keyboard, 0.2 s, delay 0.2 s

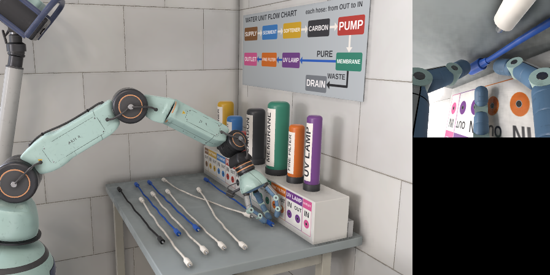R 192 496 1226, 43 84 -34, 81 -19 55, 33, tips 0 -23 147, 22 12 147, -22 13 147. Base. Camera 523, 0 20 98, 100 0 0

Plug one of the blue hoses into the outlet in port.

> f13 k1 j3 x14 thumb 0 3 0 index -2 -2 0 middle 3 -1 0
